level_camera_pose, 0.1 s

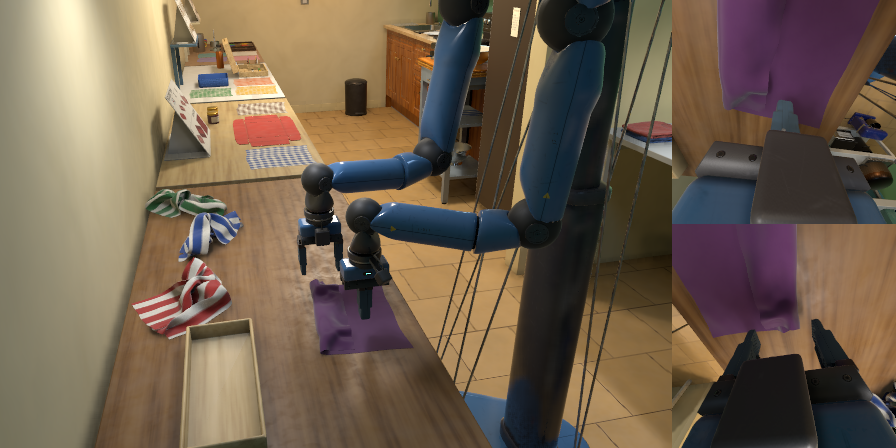R -49 663 1185, 0 100 0, -98 0 -20, 75. L 48 678 1011, 0 100 0, 98 0 20, 0. Base. Camera 1540, -1 42 91, 100 2 0
R488666546500600500402500480075 L512669503500600500598500520000 B500500500

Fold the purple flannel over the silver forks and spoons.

R488665545500600500402500480071 L512669502500600500598500520040
